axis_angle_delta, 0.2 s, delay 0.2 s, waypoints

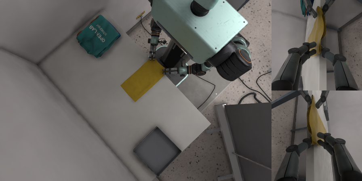R 136 -84 14, 73 64 -24, 31 0 95, 5, tips 0 -13 146, 12 9 147, -12 8 147. L 136 43 13, 73 -64 -24, -31 0 -95, 2, tips 0 11 146, 12 -9 147, -12 -8 147. Base. Camera 472 101 1322, -7 -7 -99, -74 68 0

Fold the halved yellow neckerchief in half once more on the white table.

right position: 0.0 0.0 -0.6; rotation: -0.13 -0.96 -0.24 0.2; gripper: 0.1; thumb: 0.0 0.9 -0.1; index: 0.0 -0.8 -0.1; middle: 0.0 -0.9 -0.1
left position: 0.0 0.0 -0.4; rotation: 0.02 -0.96 0.27 0.1; gripper: 0.0; thumb: 0.0 -0.5 0.0; index: 0.0 0.8 0.0; middle: 0.0 0.7 -0.1
base: 0.0 0.0 0.0
